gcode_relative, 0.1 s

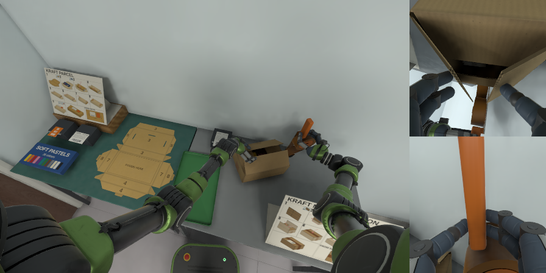R 681 -476 268, 97 23 -7, 24 -95 19, 16, tips 0 -17 145, 12 16 146, -12 15 145. L 612 -217 167, 5 -72 -69, 98 18 -11, 62, tips 0 39 145, 12 -41 147, -12 -39 146. Base. Camera 109 0 993, 59 3 -81, 6 -100 0

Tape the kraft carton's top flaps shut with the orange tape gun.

T1 G91 G1 X-0.6 Y0.8 Z-0.9 A0.0 B0.0 C0.4 S0.8
T2 G91 G1 X0.0 Y0.0 Z-8.8 A0.0 B0.0 C0.0 S57.5
T2 M100 (thumb) 0.0 -4.6 -0.4
T2 M100 (index) 0.0 3.9 -0.3
T2 M100 (middle) 0.0 4.1 -0.2
